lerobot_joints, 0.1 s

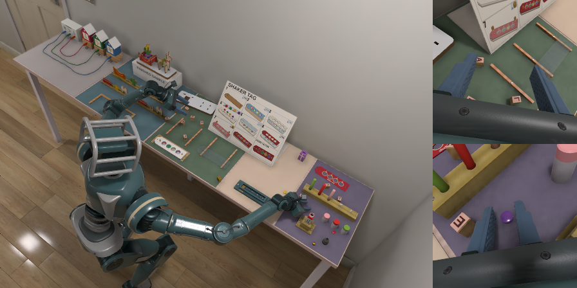R joints 76 52 -67 49 -127 40 28, 711 -571 23, 78 -31 -55, -38 -93 0, 26. L joints 68 48 -33 108 -102 78 8, 537 173 186, 61 -54 -58, -66 -75 0, 70. Torso joints 246. Base. Camera -270 -874 1518, 45 44 -77, 76 -64 8
{"right_j1.pos": 75.9, "right_j2.pos": 51.6, "right_j3.pos": -67.1, "right_j4.pos": 48.8, "right_j5.pos": -126.9, "right_j6.pos": 39.5, "right_j7.pos": 27.5, "right_grip.pos": 23, "left_j1.pos": 68.4, "left_j2.pos": 47.6, "left_j3.pos": -33.5, "left_j4.pos": 108.5, "left_j5.pos": -102.0, "left_j6.pos": 78.1, "left_j7.pos": 8.3, "left_grip.pos": 63, "t1.pos": 245.8, "forward.pos": 0.0, "left.pos": 0.0, "turn_left.pos": 0.0}

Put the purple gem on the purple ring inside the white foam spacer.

{"right_j1.pos": 75.5, "right_j2.pos": 50.8, "right_j3.pos": -67.1, "right_j4.pos": 47.2, "right_j5.pos": -126.7, "right_j6.pos": 38.5, "right_j7.pos": 26.9, "right_grip.pos": 23, "left_j1.pos": 68.4, "left_j2.pos": 47.6, "left_j3.pos": -33.5, "left_j4.pos": 108.5, "left_j5.pos": -102.0, "left_j6.pos": 78.1, "left_j7.pos": 8.3, "left_grip.pos": 63, "t1.pos": 245.8, "forward.pos": 0.0, "left.pos": -0.1, "turn_left.pos": 0.0}
